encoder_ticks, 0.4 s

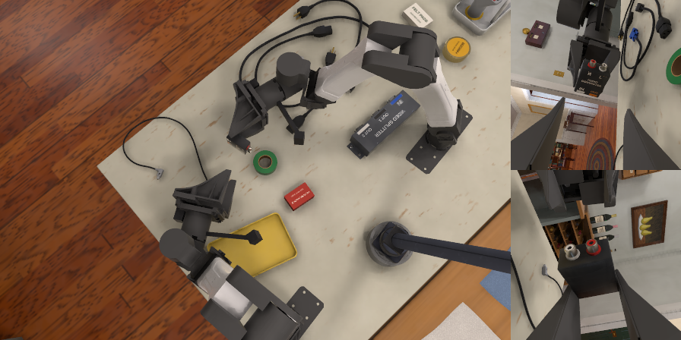R joints 28 31 124 -66 45 91, 411 57 144, 29 96 2, -1 -2 100, 40. L joints -2 4 155 -61 25 87, 354 138 142, 45 -89 -6, -10 2 -99, 62. Camera 118 254 1070, 22 -17 -96, -76 -65 -5
2365,2397,3454,1295,2556,3086,40,2024,2098,3811,1353,2335,3039,62

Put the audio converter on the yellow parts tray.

2364,2400,3454,1285,2556,3094,35,2068,2123,3810,1290,2373,3072,62
